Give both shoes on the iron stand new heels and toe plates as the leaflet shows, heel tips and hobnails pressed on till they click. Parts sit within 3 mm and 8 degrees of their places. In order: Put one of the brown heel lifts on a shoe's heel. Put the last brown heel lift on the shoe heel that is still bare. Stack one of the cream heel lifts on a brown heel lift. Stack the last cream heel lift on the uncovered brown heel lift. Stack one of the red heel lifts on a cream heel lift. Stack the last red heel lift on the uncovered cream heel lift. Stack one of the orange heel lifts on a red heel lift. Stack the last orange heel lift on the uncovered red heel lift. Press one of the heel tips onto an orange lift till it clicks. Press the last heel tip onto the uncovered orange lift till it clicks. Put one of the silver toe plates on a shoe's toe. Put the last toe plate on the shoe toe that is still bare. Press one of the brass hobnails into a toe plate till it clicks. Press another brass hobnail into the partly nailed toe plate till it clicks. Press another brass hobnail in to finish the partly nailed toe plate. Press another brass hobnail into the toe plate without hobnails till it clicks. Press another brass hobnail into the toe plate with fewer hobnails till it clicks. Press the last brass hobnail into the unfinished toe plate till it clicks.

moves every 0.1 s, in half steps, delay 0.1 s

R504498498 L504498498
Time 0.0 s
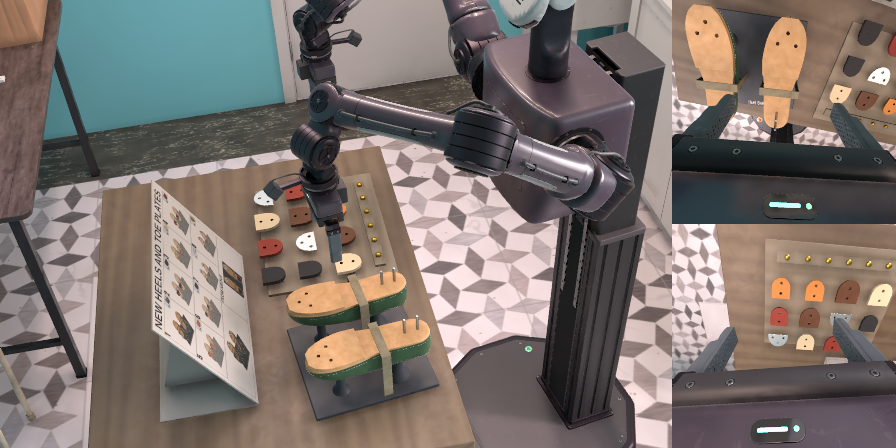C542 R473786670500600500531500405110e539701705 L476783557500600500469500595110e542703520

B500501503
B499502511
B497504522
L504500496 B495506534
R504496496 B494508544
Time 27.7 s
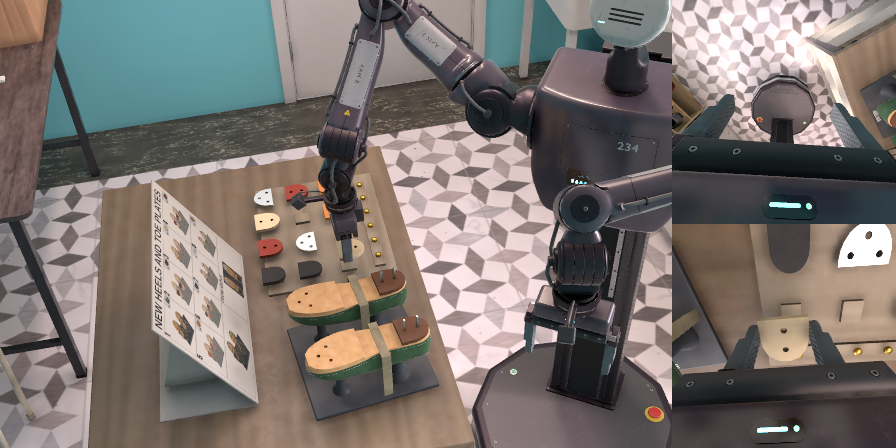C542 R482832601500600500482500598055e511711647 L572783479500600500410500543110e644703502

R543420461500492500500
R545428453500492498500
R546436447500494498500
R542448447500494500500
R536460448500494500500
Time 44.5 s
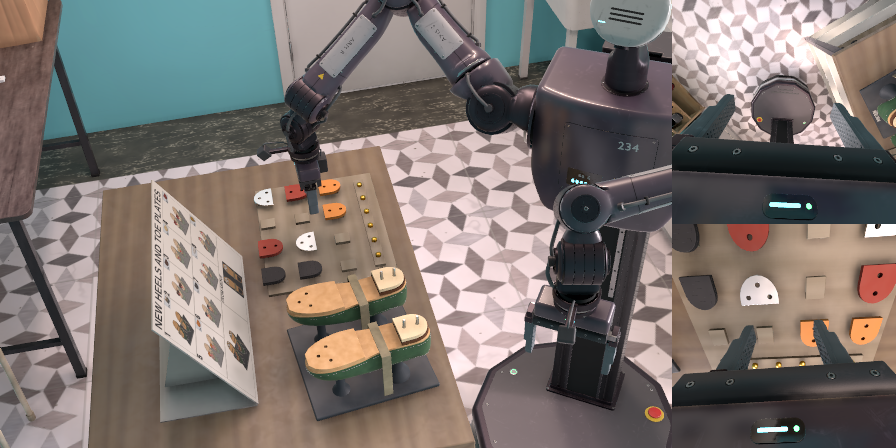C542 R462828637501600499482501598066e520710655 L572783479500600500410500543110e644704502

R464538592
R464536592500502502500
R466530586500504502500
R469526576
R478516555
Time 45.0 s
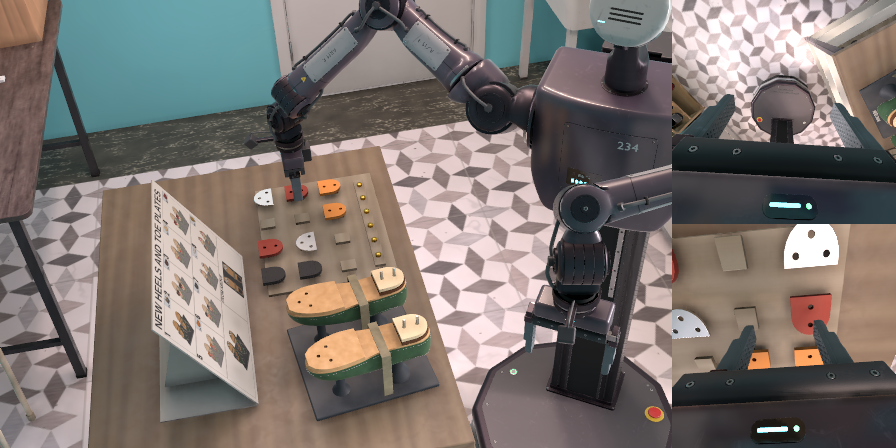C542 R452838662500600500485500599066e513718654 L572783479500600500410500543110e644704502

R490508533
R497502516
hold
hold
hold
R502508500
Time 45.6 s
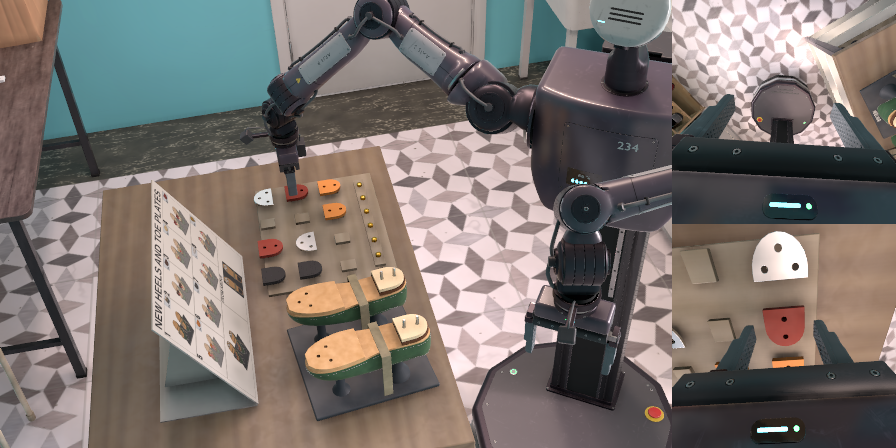C542 R449841668500600500485500599066e510722654 L572783479500600500410500543110e644704502

R502516500
R502522500
R502524502
R502520502
R502516500
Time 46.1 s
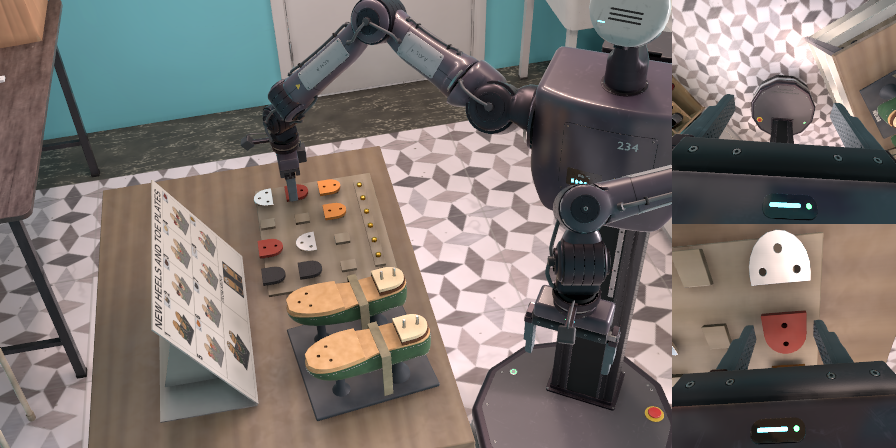C542 R449845668500600500485500599066e508725654 L572783479500600500410500543110e644704502

hold
hold
hold
R504498500500500500474
hold
hold
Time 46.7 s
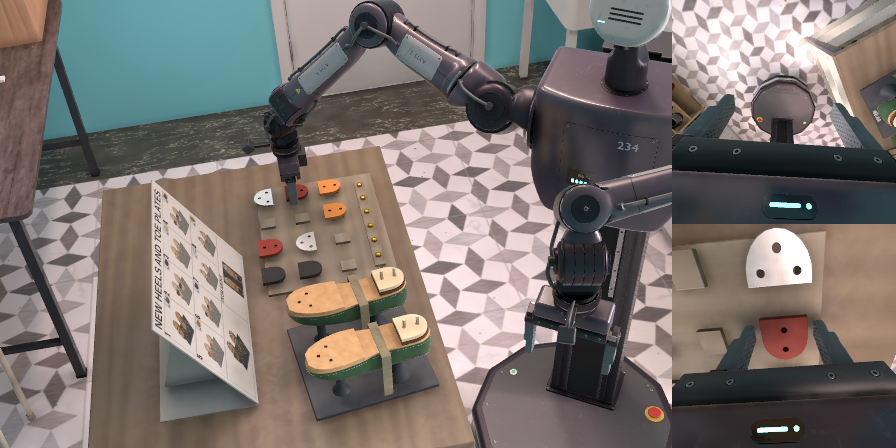C542 R449848668500600500485500599066e507727654 L572783479500600500410500543110e644704502

hold
hold
hold
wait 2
R502486502
R504470498
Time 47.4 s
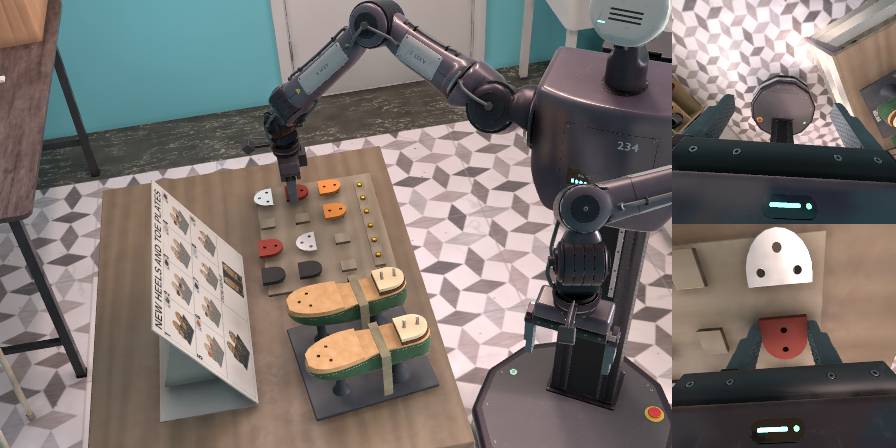C542 R449848668500600500485500599052e507727654 L572783479500600500410500543110e644704502

R515452481
R527440462500498500500
R538438440
R547442423498496500500
R552450415
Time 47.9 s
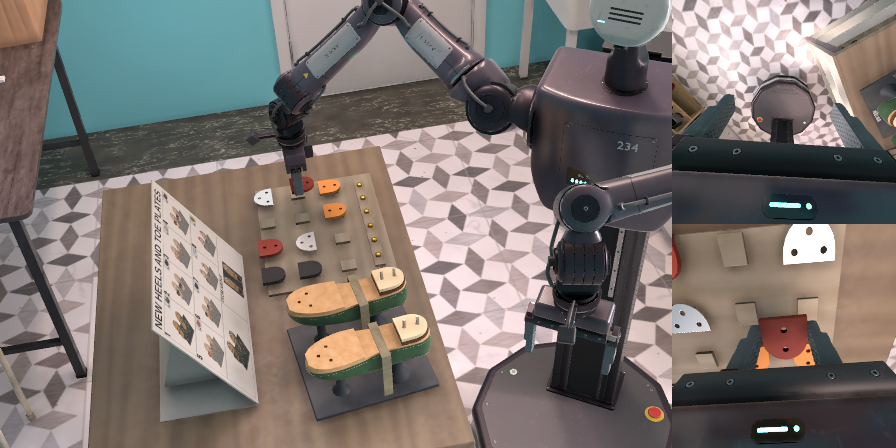C542 R455834658499600500483500599052e514715654 L572783479500600500410500543110e644704502

R552456413500496498500
R552462411500496498500
R554464412
R556464410498496500500e524484504
R556466410
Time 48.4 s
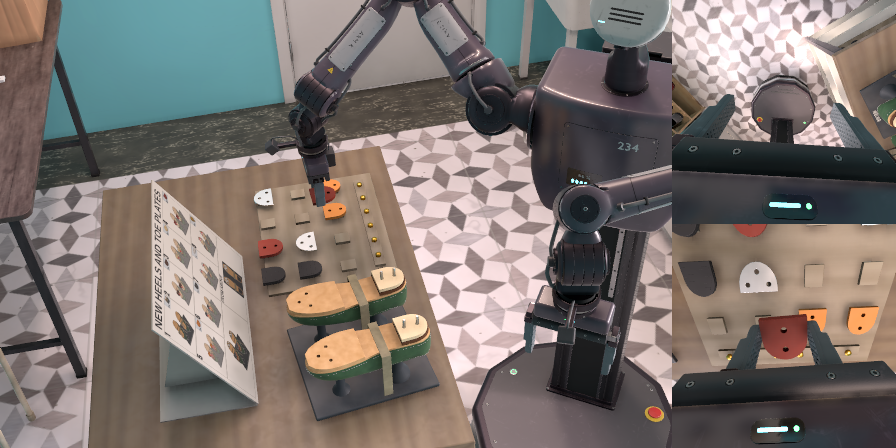C542 R469823633500600500480500598052e524704654 L572783479500600500410500543110e644704502

R554468410500496500500
R554470410500496498500e498508506
R556472408498496498500e487528517
R556474408e475544520
R554474410500496500500e462540505
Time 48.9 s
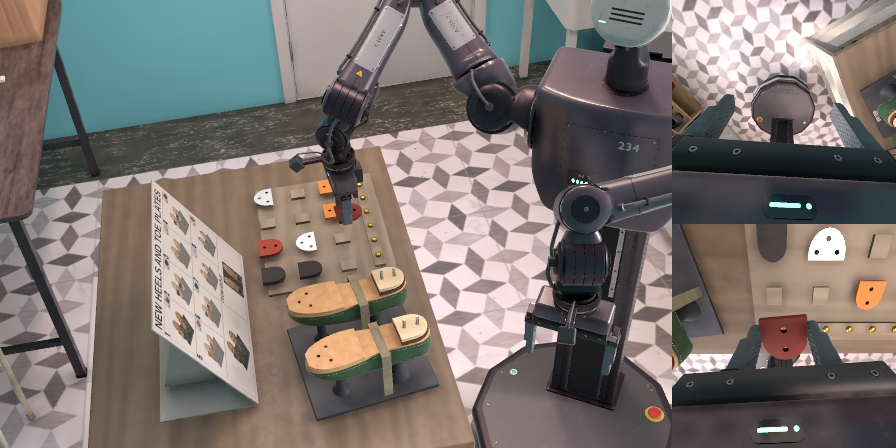C542 R484814607500600500476500597052e527705656 L572783479500600500410500543110e644703502

R554474410500496500500e451530485
R552476413500496500500e448518472
R549478423e452510465
R538484444
R522490467
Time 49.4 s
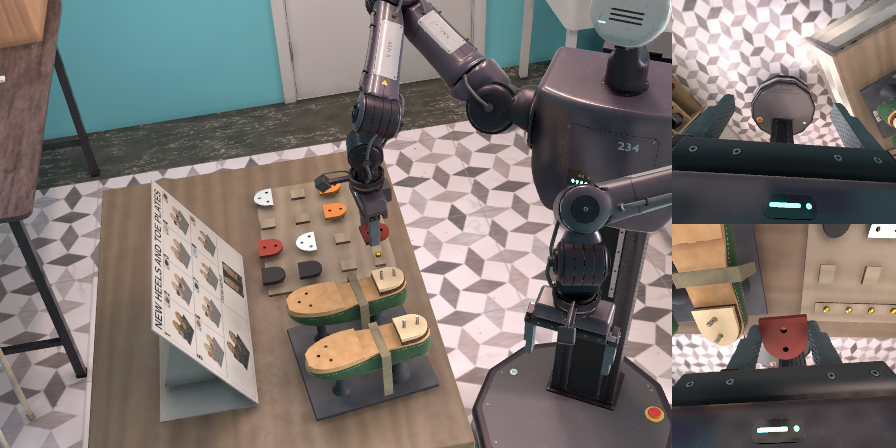C542 R497808584499600500474499596052e516712653 L572783479500600500410500543110e644703502

R511496487498498498500
hold
R502498502
hold
R504498498
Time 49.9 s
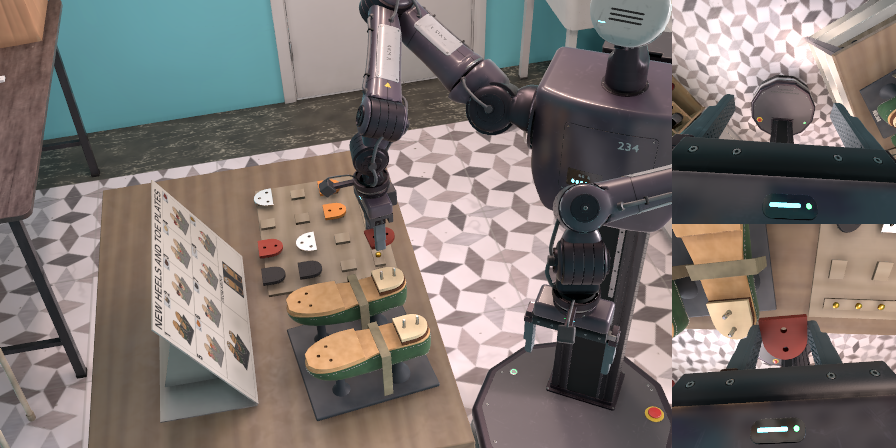C542 R499807581500600500473500596052e512713650 L572783480500600500410500543110e644703502

R505500488
R506500474
R509500455e465502455
R512502441e460496439
R512504441500502500500e464496437
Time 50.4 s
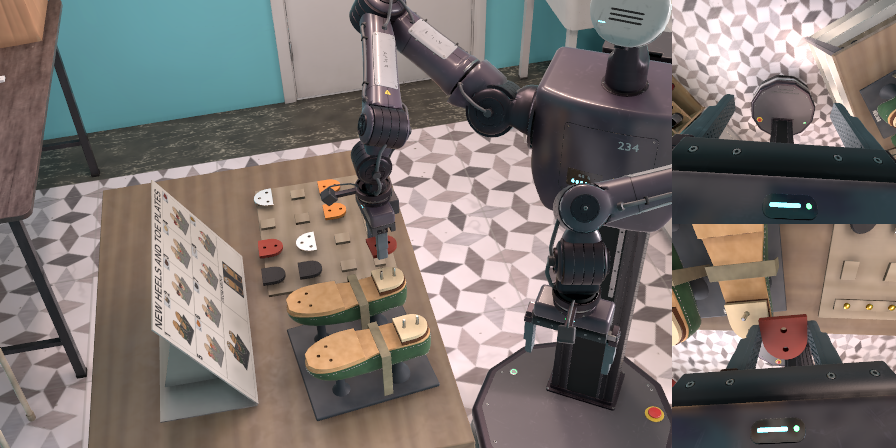C542 R500808573500600500473500596052e508714645 L572783480500600500410500543110e644704502

R510504449e476490442
R508506464e485490457
R507508480e488500473
R504510494
R502514500
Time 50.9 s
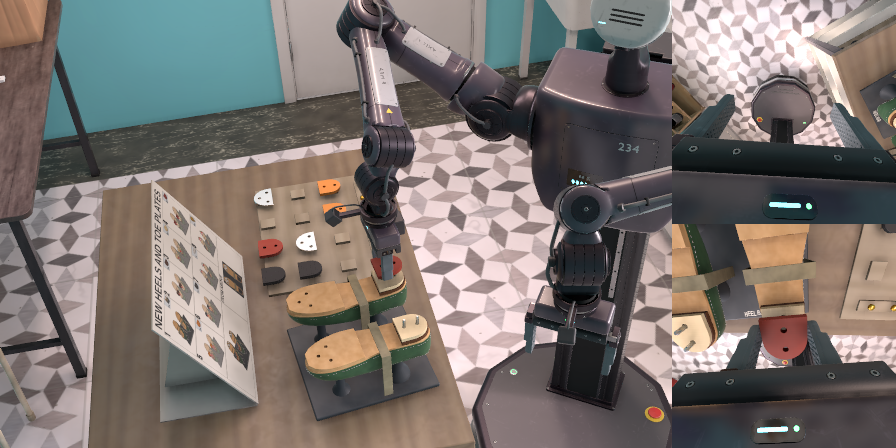C542 R501810563501600500474500596052e501713632 L572783479500600500410500543110e644703502

R502518502
R502520502
R502520502
R504516502
R504508502
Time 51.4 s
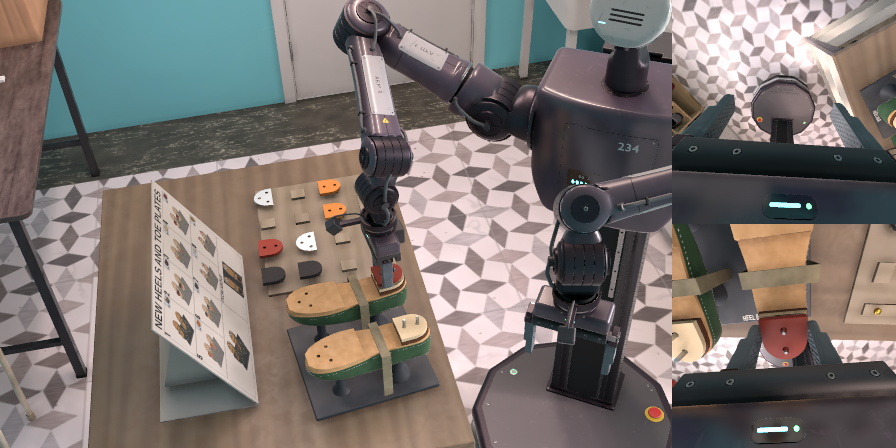C542 R501816563501600500474500596052e499715631 L572783479500600500410500543110e644703502

hold
hold
hold
R502498502500500502511
hold
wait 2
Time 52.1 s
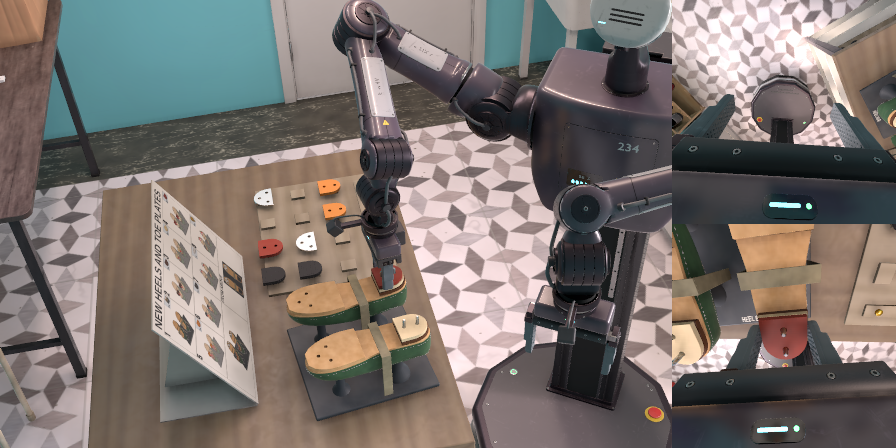C542 R501817563500600500474500596052e499715630 L572783479500600500410500543110e644703502

hold
hold
hold
hold
R502486500
R502472502500500500503
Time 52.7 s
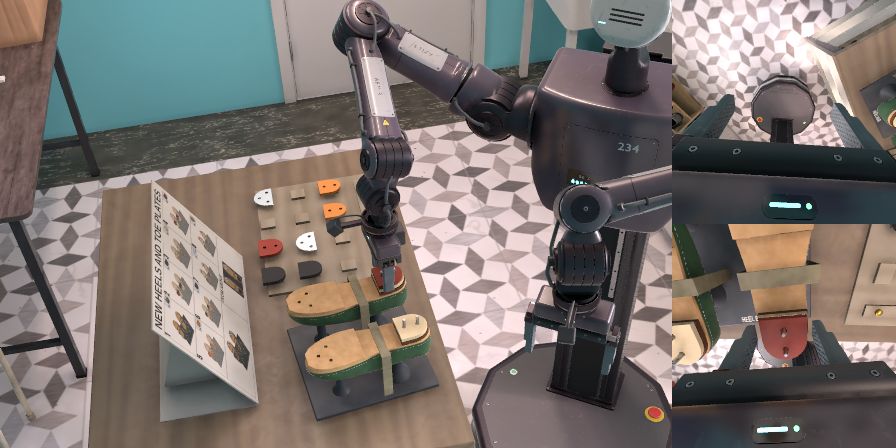C542 R501816563500600500474500596063e499715630 L572783479500600500410500543110e644703502

R493450512
R478438523500502500500
R455452541
R438476560500502500500e533484540
R427502567500504500500e528486532
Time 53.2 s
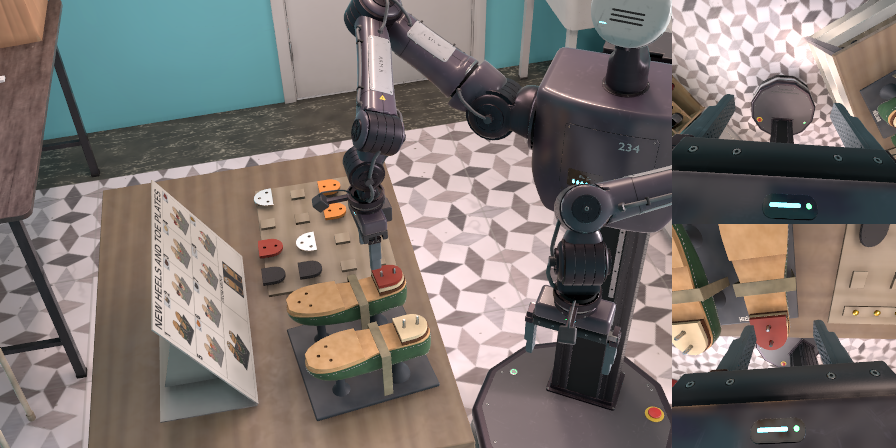C542 R494805569500600500475500597066e505711638 L573783479500600500410500543110e644703502

R427520567500504500500e519492519
R429532567502504500500
R431536565502504502500
R433540564500504502500
R433544564500504502500
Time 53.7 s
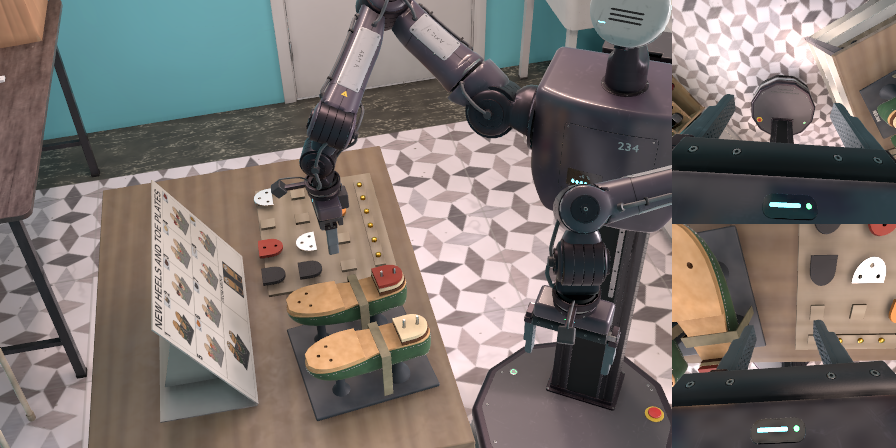C542 R473812587500600500478500598066e510709644 L572783479500600500410500543110e644703502

R435548564500504502500
R436550562500504500500
R436550560500504500500
R438552560500504502500
R438552558
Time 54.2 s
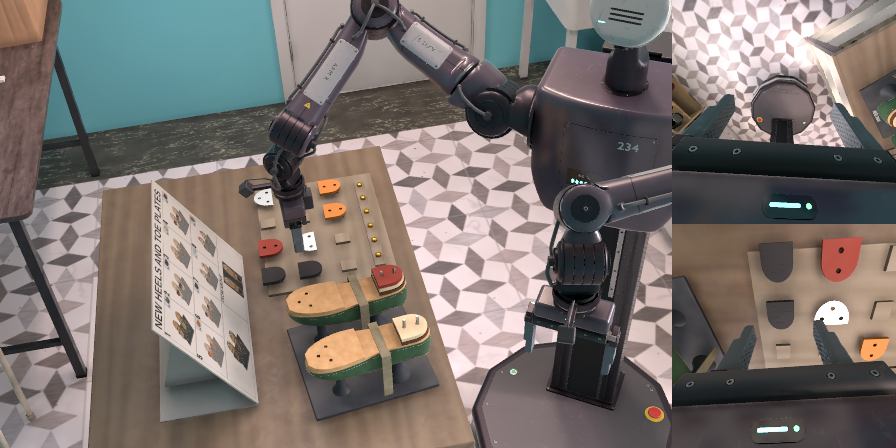C542 R454826605501600500482501598066e506714643 L572783479500600500410500543110e644703502

R438550558502504502500
R442546554
R451540547500504502500
R466526534
R481514521
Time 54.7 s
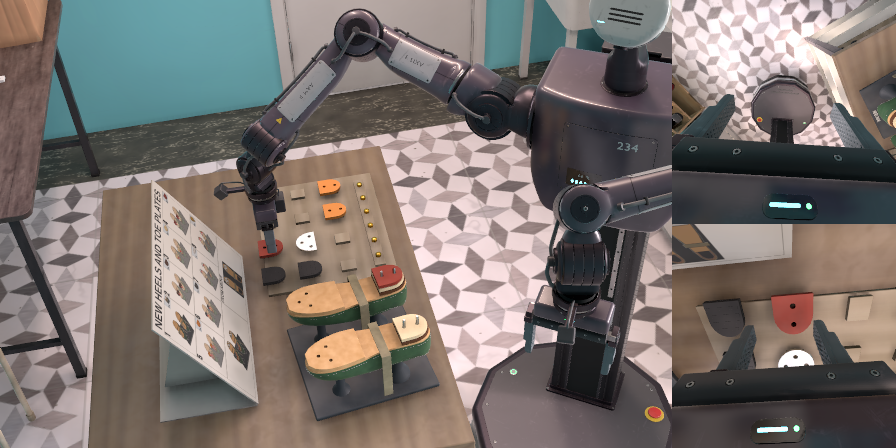C542 R438839619500600500485500599066e499725640 L572783479500600500410500543110e645703502

R491504511
hold
R504498500500500500500
R504498500
hold
R502506500
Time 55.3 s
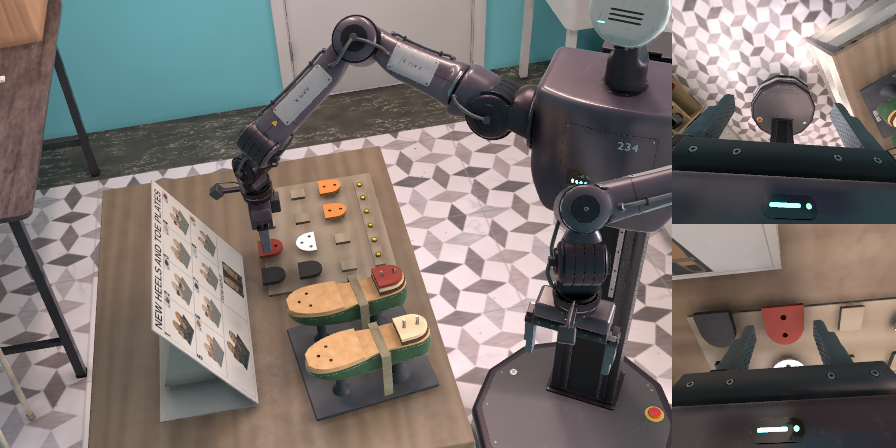C542 R436841621500600500485500599066e497728639 L572783479500600500410500543110e645703502

R502514500
R504520500
R504524500
R504520502
R504514500
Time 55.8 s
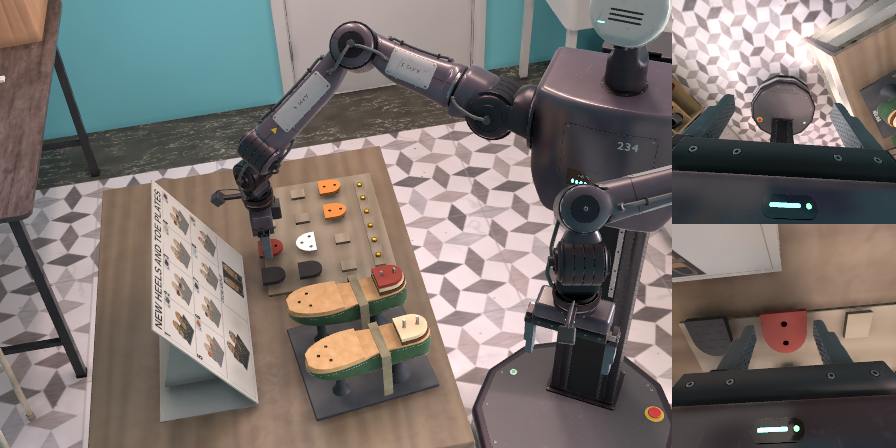C542 R436846621500600500486500599066e496731639 L572783479500600500410500543110e645703502

R504508500
hold
hold
R502496502500498500475
hold
hold
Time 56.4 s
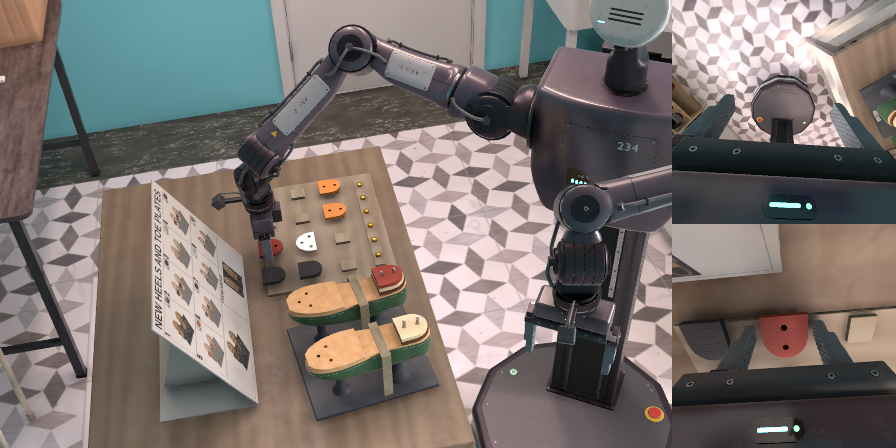C542 R436848621500600500485500599066e496732639 L572783479500600500410500543110e645703502

hold
hold
hold
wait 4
R504496502
hold
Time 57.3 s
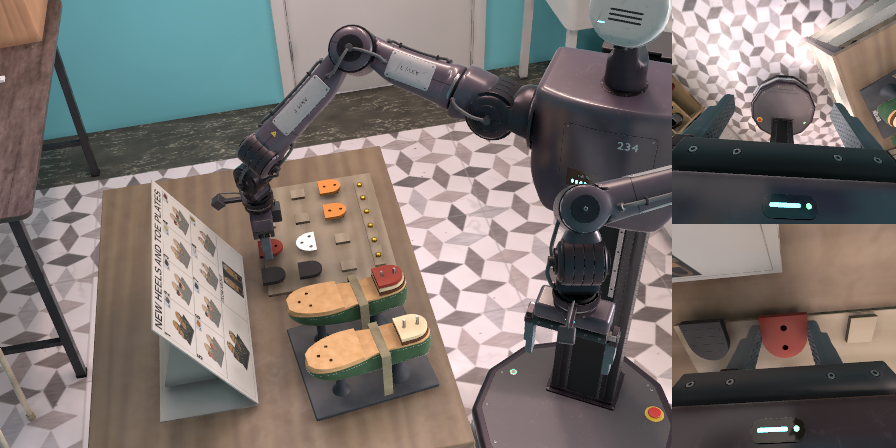C542 R436848621500600500485500599052e496732639 L572783479500600500410500543110e645703502

hold
R504498500
hold
R504496500
R504484502
R506470500
R517450489
R530432476500498500500
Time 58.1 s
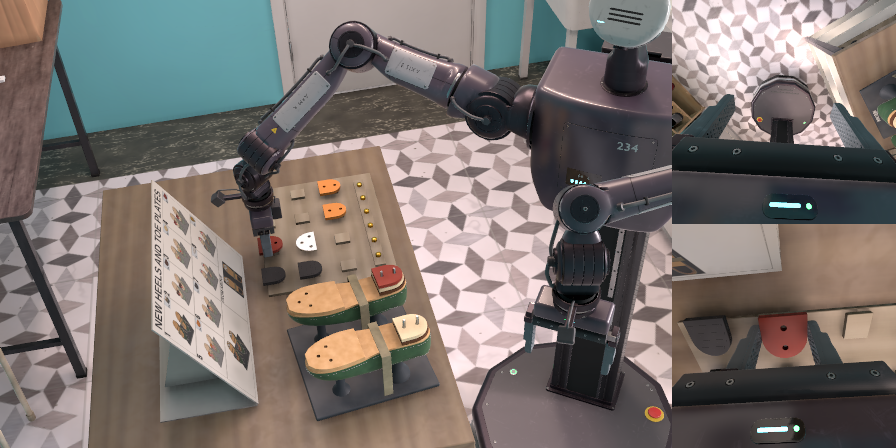C542 R436845621500600500485500599052e496730639 L572783479500600500410500543110e645703502

R545424459
R560428446500498500500
R566434440500496500500
R568438439
R569442435498496498500
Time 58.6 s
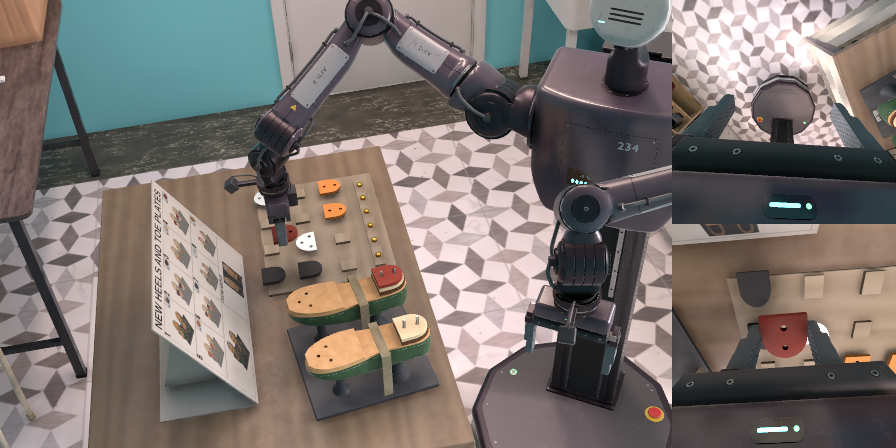C542 R449826609499600500483500598052e505715642 L572783479500600500410500543110e645703502

R571446433
R573450431500496498500
R573450431
R575454431500498500500
R575458429500496500500
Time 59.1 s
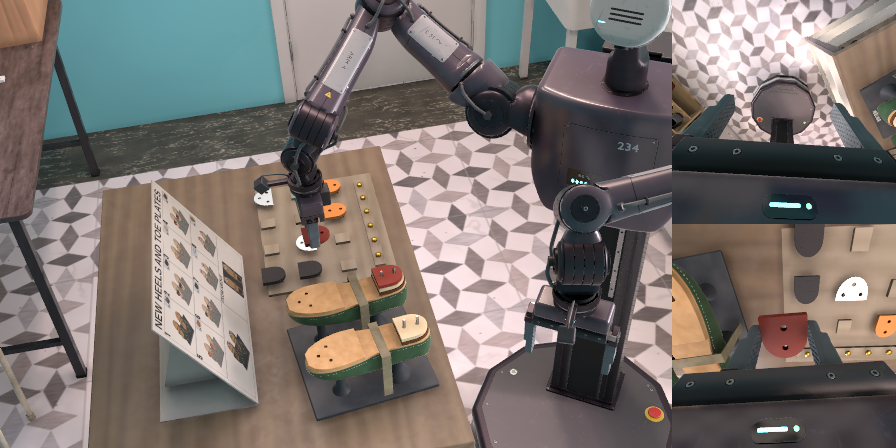C542 R468812590500600500479500598052e510709644 L572783479500600500410500543110e644703502

R575464427
R577470427500496498500
R579478425
R579486425498498500500
R579498425498496500500
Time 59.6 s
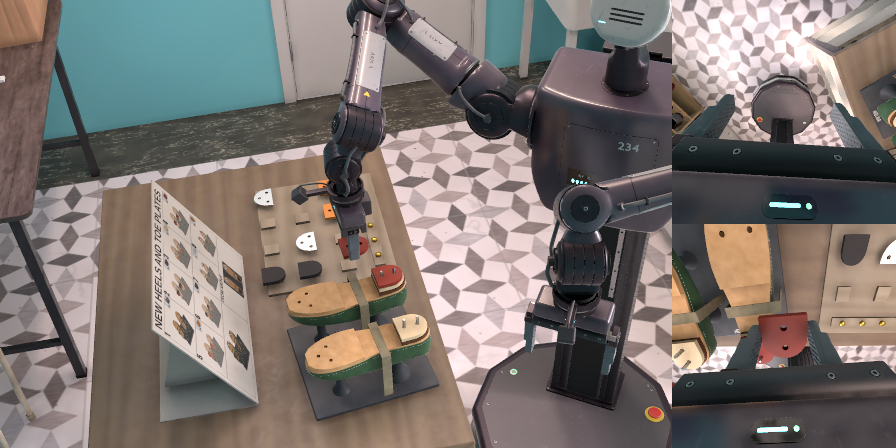C542 R488803569500600501476499597052e506710638 L572783479500600500410500543110e644703502

R579508425e479484422
R575516431
R566520438498496498500
R549516455
R532510474
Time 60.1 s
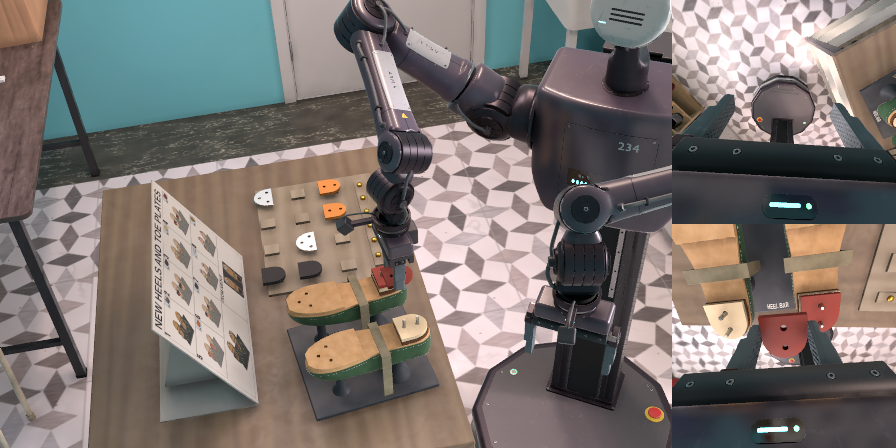C542 R508806549500600501474499597052e501707618 L572783479500600500410500543110e644703502

R515504489
hold
R502498500
hold
hold
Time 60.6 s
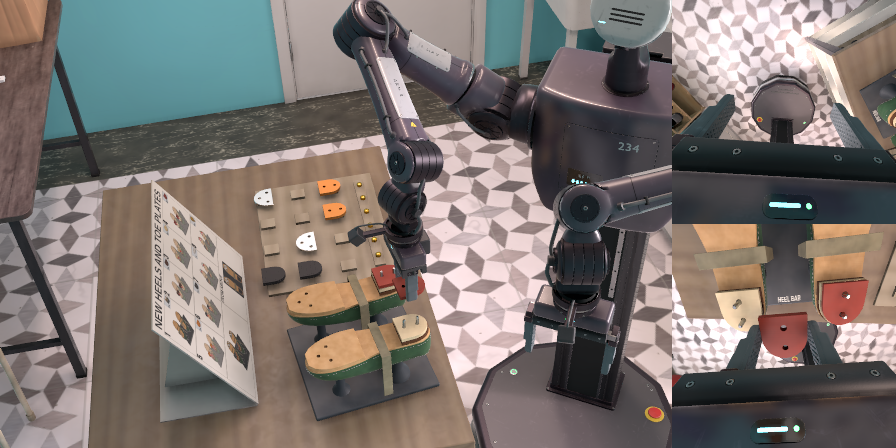C542 R512807546500600500473500596052e501706614 L572783480500600500410500543110e644703502

hold
R501498490
R502500476
R501502458
R500504446
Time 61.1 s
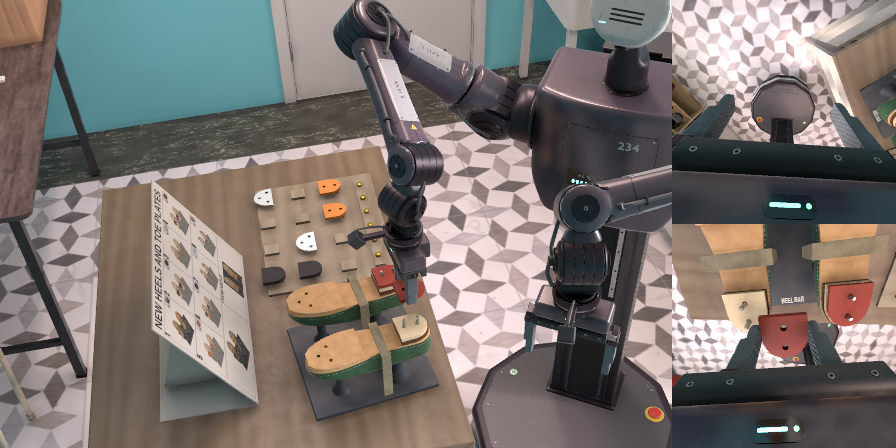C542 R512807543500600500473500596052e501705611 L572783480500600500410500543110e644703502

R501504450e500504444
R503504462e493516459
R502508478e492516471
R501510490e498510478
R502510496e499506482
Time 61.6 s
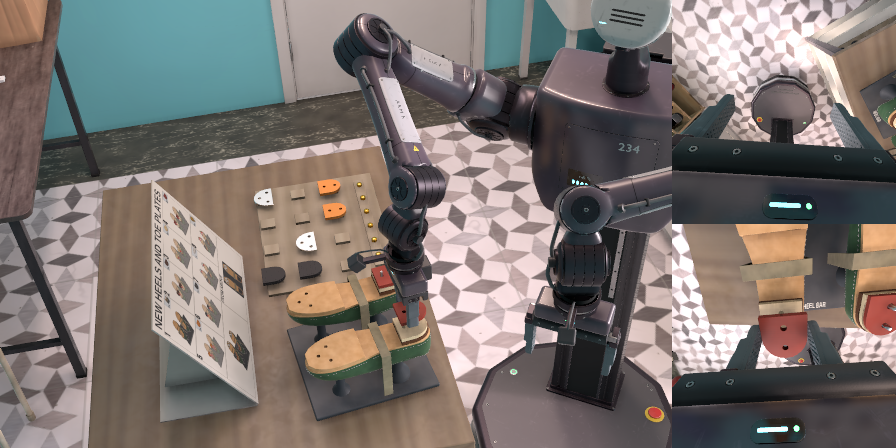C542 R511809531500600500473500596052e501706599 L572783479500600500410500543110e644703502

R502512500e499506486
R502518500e497508486
R502522502e497510484
R504518502e493514485
R504514502e491516489
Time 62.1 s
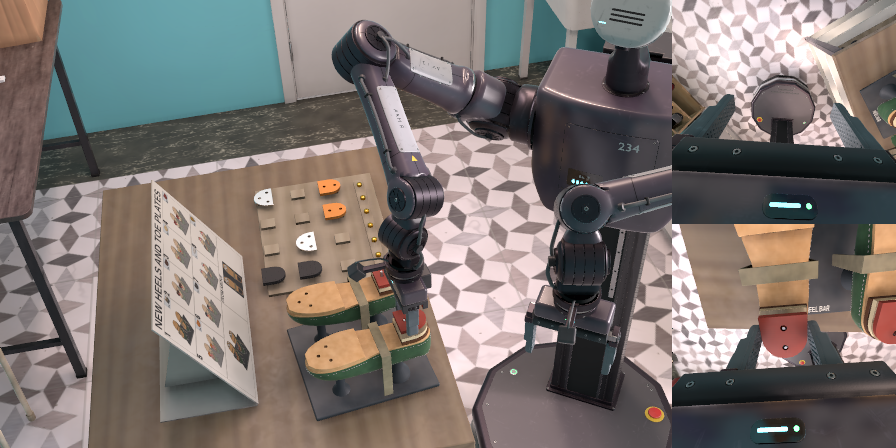C542 R511814530500600500473500596052e500708596 L572783479500600500410500543110e644703502

R502508500e495512492
Re499506492
hold
hold
R502498502500500500511
hold
